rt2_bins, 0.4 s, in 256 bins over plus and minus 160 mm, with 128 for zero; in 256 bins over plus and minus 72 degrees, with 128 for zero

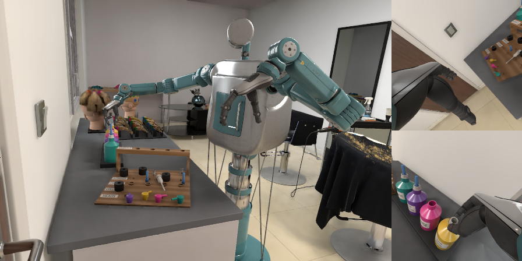R 514 -525 147, 2 38 -93, 100 -1 2, 7, tips 16 32 124, 15 63 125, 6 44 63. L 438 381 339, 0 0 -100, -97 26 0, 96, tips 15 12 123, 21 -106 124, 4 -106 125. Base. Camera 976 883 476, -58 -78 -24, -81 59 6

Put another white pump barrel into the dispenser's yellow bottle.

0 128 128 128 128 128 128 224 127 121 129 128 135 129 128 128 128 128 128 128 128 128 128 0 128 128 128 128 128 128 128 128 128 128 128 128
